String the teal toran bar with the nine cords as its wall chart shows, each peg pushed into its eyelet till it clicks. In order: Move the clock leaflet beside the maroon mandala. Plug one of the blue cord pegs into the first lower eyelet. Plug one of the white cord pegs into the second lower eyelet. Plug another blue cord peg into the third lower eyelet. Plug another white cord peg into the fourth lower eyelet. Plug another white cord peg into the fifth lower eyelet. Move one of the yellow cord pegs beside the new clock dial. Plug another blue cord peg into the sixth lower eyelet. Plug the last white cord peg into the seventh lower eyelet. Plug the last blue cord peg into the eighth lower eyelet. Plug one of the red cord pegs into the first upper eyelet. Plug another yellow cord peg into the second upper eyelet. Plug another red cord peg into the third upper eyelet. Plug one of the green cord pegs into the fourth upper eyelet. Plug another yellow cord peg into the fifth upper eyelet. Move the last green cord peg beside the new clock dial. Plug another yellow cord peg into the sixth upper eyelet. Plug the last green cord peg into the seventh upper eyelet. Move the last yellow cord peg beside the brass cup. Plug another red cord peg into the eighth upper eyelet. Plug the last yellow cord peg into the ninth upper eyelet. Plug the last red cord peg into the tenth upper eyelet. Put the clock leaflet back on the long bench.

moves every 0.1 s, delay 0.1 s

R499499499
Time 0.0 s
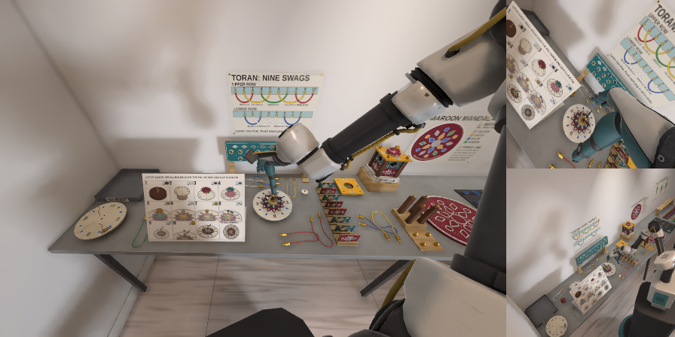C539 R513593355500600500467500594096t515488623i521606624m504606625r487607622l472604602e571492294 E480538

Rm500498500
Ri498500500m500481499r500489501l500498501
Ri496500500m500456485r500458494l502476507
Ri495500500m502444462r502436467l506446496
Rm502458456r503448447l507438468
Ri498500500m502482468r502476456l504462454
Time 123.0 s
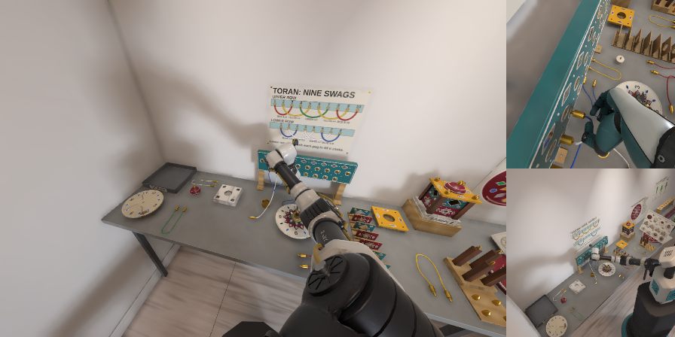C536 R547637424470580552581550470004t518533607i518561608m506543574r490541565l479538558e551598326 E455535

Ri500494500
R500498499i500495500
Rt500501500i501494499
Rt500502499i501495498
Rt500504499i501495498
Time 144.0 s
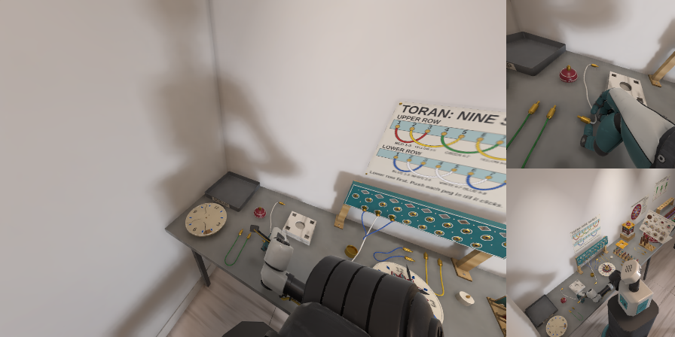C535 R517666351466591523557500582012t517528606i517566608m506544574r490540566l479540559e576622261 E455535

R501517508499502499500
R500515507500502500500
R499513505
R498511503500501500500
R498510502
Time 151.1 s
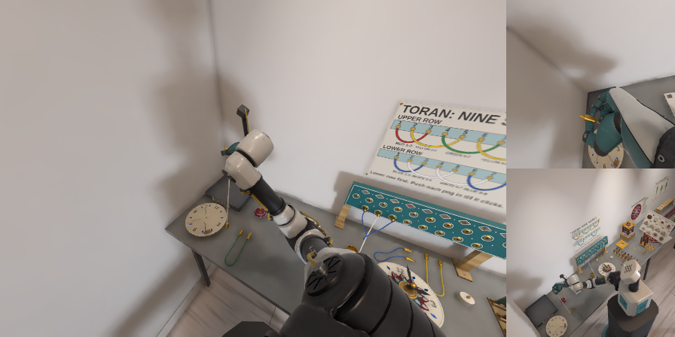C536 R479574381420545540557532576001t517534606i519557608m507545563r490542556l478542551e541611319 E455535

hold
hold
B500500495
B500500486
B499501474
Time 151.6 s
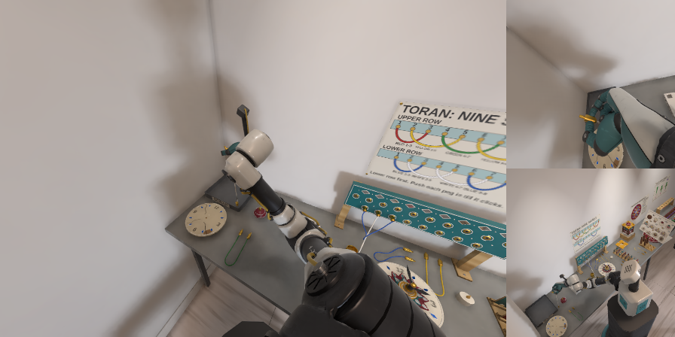C536 R479574381420545540557532576001t517534606i519557608m507545563r490542556l478542551e541611319 E455535

B499502462
Rt502507497i501492496r499501499 B499502451
Rt502506497i501493496 B498502442
Rt502507497 B498502435
Rt501508496i501492495 B498502428
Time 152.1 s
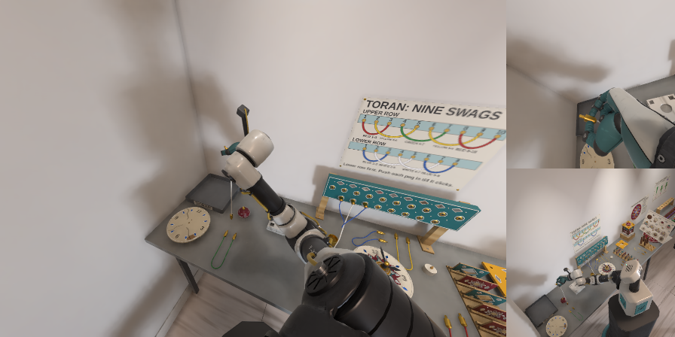C536 R479574381420545540557532576001t518534606i519557608m507545563r490543556l478542551e541611319 E455535

Rt501509496i501491495 B498503422
B498503419
B498503418
B498503419
B498503420
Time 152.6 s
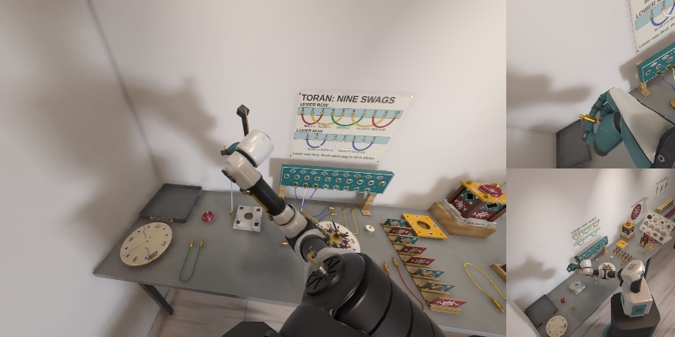C536 R479574381420545540556532576001t518534606i518557608m507545563r489543555l478542551e541611319 E455535

B498502425
B498502430
B498502437
Rt501506497i501494497 B499502444
Rt501505498i501495498 B499502455
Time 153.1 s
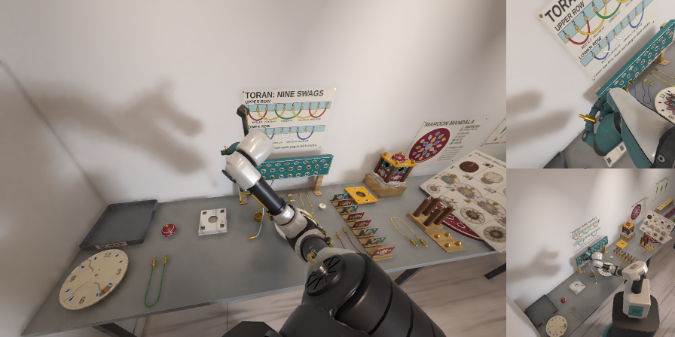C536 R479574381420545540556532576001t518534606i518557608m507545563r489543555l478542551e541611319 E455535

Rt501504498i501496498 B499502465
Rt501505498i501495497 B499501476
Rt501506497i501493496 B500500488
Rt501507497i502492496
Rt501508496i502491495
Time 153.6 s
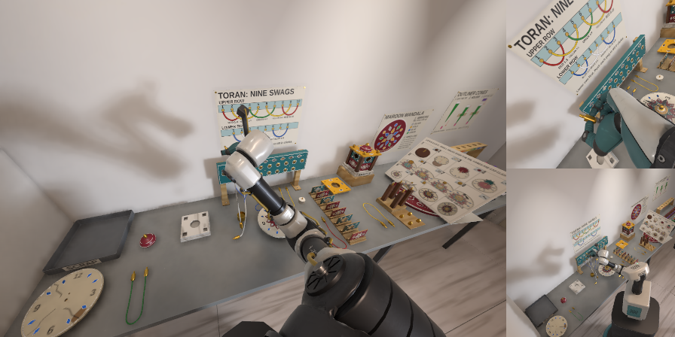C535 R479573381420545540556532576002t518534606i518557608m507545563r489543555l478542551e541611320 E455535

Rt501509496
hold
hold
hold
hold
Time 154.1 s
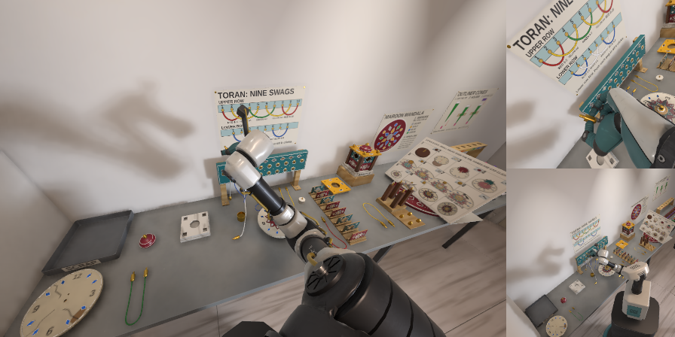C536 R479574381420545540557532576001t518534606i519557608m507545563r489543555l478542551e541611319 E455535

hold
hold
hold
hold
hold
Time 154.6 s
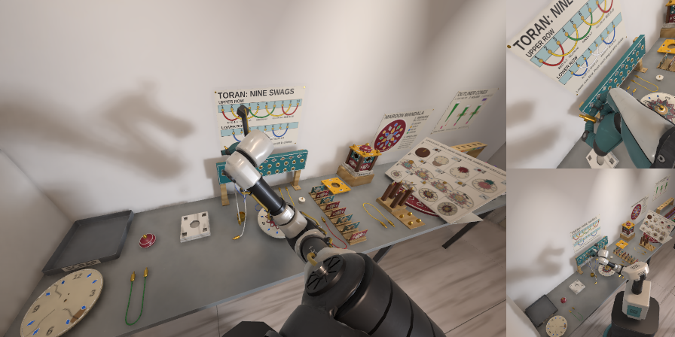C536 R479574381420545540557532576001t518534606i519557608m507545563r489543555l478542551e541611319 E455535

hold
hold
hold
hold
hold
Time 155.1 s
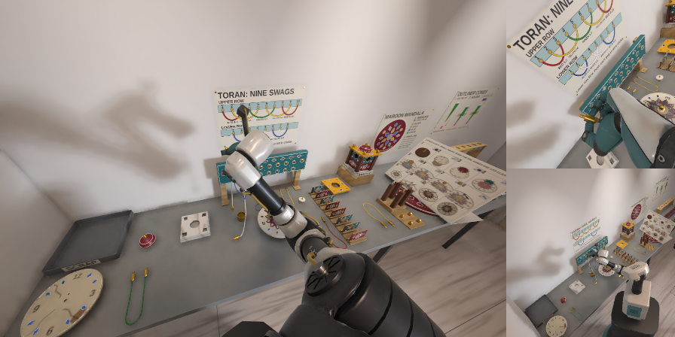C536 R479574381420545540557532576001t518534606i519557608m507545563r489543555l478542551e541611319 E455535

R494500501498500501500
R490503504496499502500
R484507508493499504500
R481510511492499504500
R478512514490500505500
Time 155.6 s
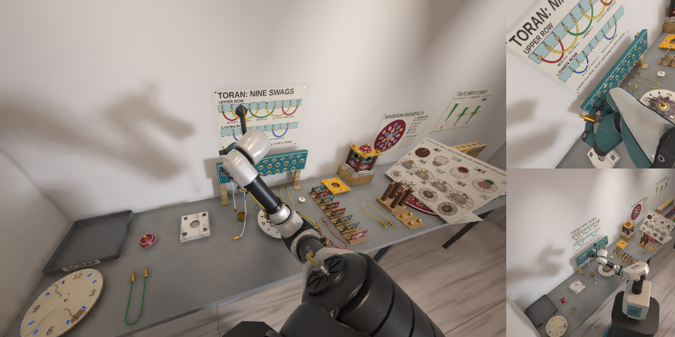C536 R476575383419545538555537575001t518534606i519557608m507545563r489543555l478542551e537612319 E455535

R477514517489501504500
R473516518487500505500
R468516517487499506500
R463516514486498506500t501506497i501494496
R461515511486498506500t501507497i501493496
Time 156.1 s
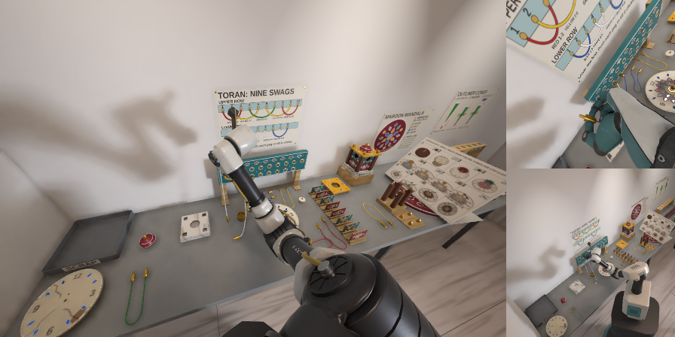C536 R464583391415544529551555566001t518534606i519557608m507545563r489543555l478542551e522611320 E455535

R462514508487498505500i501492495
R466513505489498504500t501509496i501491495
R471511504490499503500
R478511504492500502500
R491514504494501500500
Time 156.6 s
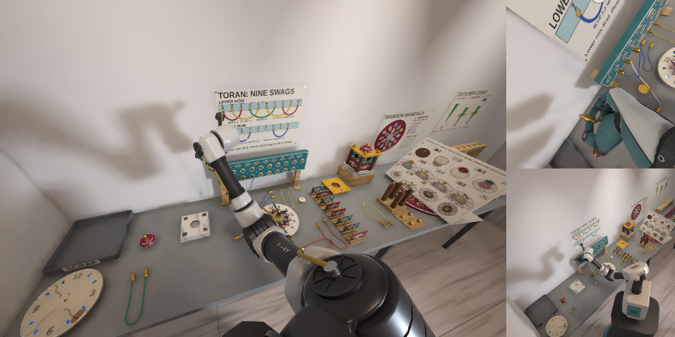C536 R447590396411542517543572555001t518534606i518557608m507545563r489543555l478542551e507607320 E455535

R505519503495501498500t500506498i501494497
R522519502497501496500t500503499i501496498
R535516501500502494500r500500501
R549511500503502492500m500500501
R557508499505502489500
